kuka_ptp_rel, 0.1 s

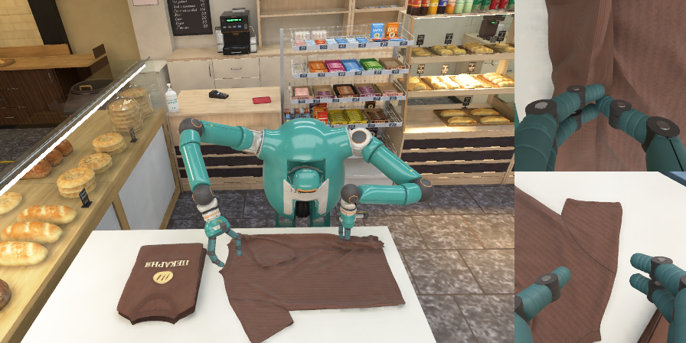R joints -51 140 41 94 144 -28 57, 537 -295 1028, 46 36 -81, 63 -77 2, 59, tips 0 -39 145, 12 38 146, -12 38 147. L joints 63 53 -55 126 -99 100 82, 325 144 913, -6 0 -100, 100 0 -6, 0, tips 0 4 143, 12 -4 145, -12 -8 146. Torso joints 487. Base. Camera 1369 -116 1910, -84 -6 -54, -4 100 -5

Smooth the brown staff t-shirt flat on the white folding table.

R: GRIP(60.0)
L: PTP_REL {A1 0.24, A2 -0.48, A3 -0.14, A4 -1.90, A5 1.31, A6 0.41, A7 -1.14}
L: GRIP(34.4)
L: SET_thumb({thumb_x 0.0, thumb_y 4.8, thumb_z -0.7})
L: SET_index({index_x 0.0, index_y -1.3, index_z -0.6})
L: SET_middle({middle_x 0.0, middle_y -2.8, middle_z -0.4})
